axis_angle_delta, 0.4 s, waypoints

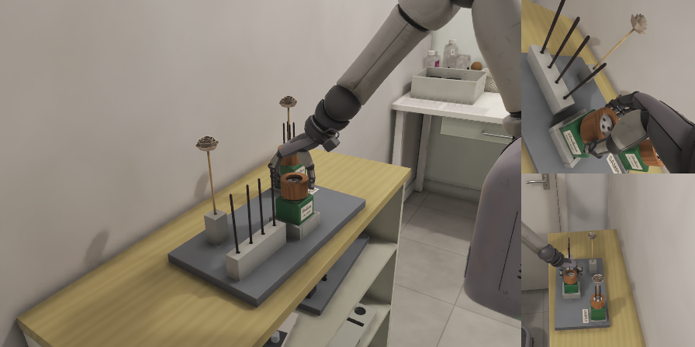R 507 -125 136, 0 0 -100, 95 30 0, 64, tips 13 1 105, 18 78 106, 3 78 106, -11 78 102. Base. Camera 40 543 548, 58 -69 -43, -78 -62 -5

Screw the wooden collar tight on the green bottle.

position: -0.3 -0.4 0.1; rotation: 0.00 -0.01 1.00 53.5; gripper: 6.4; thumb: 0.0 0.0 0.0; index: 0.0 0.0 0.0; middle: 0.0 0.0 0.0; ring: 0.0 0.0 0.0
base: 0.0 0.0 0.0
